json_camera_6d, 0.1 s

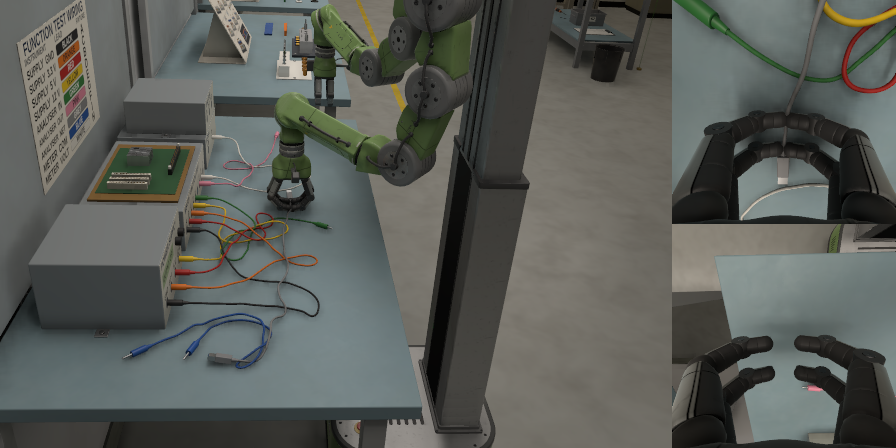R -39 -371 2077, -5 87 49, 6 49 -87, 20, tips 19 -18 131, 18 18 131, -18 18 130, -18 -18 131. L -111 -38 1659, -4 87 49, -99 3 -15, 0, tips 18 7 130, 18 -4 131, -18 -8 131, -18 8 130. Base. Camera 781, 5 -87 -49
{"right": {"position": [-0.039, -0.371, 2.077], "rotation": [0.997, 0.009, 0.079, 0.064, 0.492, -0.868], "gripper": 0.020, "thumb": [0.019, -0.018, 0.131], "index": [0.018, 0.018, 0.131], "middle": [-0.018, 0.018, 0.130], "ring": [-0.018, -0.018, 0.131]}, "left": {"position": [-0.111, -0.038, 1.659], "rotation": [0.143, 0.495, -0.857, -0.989, 0.033, -0.146], "gripper": 0.000, "thumb": [0.018, 0.007, 0.130], "index": [0.018, -0.004, 0.131], "middle": [-0.018, -0.008, 0.131], "ring": [-0.018, 0.008, 0.130]}, "base": [0.000, 0.000, 0.000]}

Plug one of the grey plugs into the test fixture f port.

{"right": {"position": [-0.040, -0.371, 2.077], "rotation": [0.997, 0.009, 0.079, 0.064, 0.493, -0.868], "gripper": 0.020, "thumb": [0.019, -0.018, 0.131], "index": [0.018, 0.019, 0.131], "middle": [-0.018, 0.018, 0.130], "ring": [-0.018, -0.019, 0.131]}, "left": {"position": [-0.114, -0.054, 1.649], "rotation": [0.212, 0.491, -0.845, -0.976, 0.067, -0.206], "gripper": 0.000, "thumb": [0.018, 0.004, 0.129], "index": [0.018, 0.002, 0.128], "middle": [-0.018, -0.002, 0.128], "ring": [-0.018, 0.003, 0.128]}, "base": [0.000, 0.000, 0.000]}
